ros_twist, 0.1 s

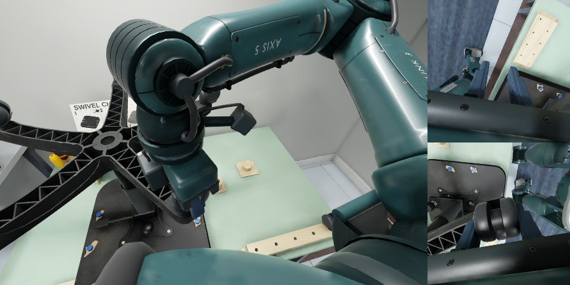R 258 -52 502, 1 -3 -100, -98 -17 -1, 47. L 196 473 336, 0 0 -100, 100 0 0, 30. Base. Head -22 44. Camera 102 -32 766, 67 -28 -69, -38 -92 0

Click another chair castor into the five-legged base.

right_twist: {linear: {x: 0.009, y: -0.001, z: 0.063}, angular: {x: -0.01, y: -0.05, z: 0.04}}
right_gripper: {position: 0.038}
left_twist: {linear: {x: 0.000, y: 0.000, z: 0.000}, angular: {x: 0.00, y: 0.00, z: 0.00}}
left_gripper: {position: 0.030}
cmd_vel: {linear: {x: 0.000, y: 0.000}, angular: {z: 0.00}}
head: {pan: 0.00, tilt: 0.00}
